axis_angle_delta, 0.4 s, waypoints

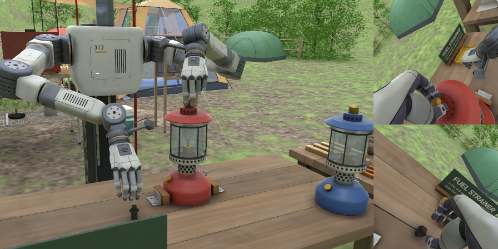R 660 -79 82, 7 0 -100, 100 0 7, 33, tips 15 23 124, 21 70 125, 4 71 125, -13 71 121, -28 72 110. L 589 122 312, 1 0 -100, -88 48 0, 11, tips 24 -33 123, 19 -60 125, 2 -58 125, -10 -43 55, -22 -42 51. Base. Camera 1548 -340 524, -87 42 -26, 43 90 2

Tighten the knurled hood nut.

right position: 0.0 0.0 0.0; thumb: 0.0 0.0 0.0; middle: 0.0 0.0 0.0; little: 0.0 0.0 0.0
left position: 0.1 0.0 0.0; rotation: -0.01 0.00 1.00 12.3; gripper: 0.1; thumb: -1.4 -3.3 -1.7; index: 0.1 2.3 -1.0; middle: 0.3 2.0 -1.2; ring: 0.0 0.0 0.1; little: 0.1 0.2 0.1
base: 0.0 0.0 0.0
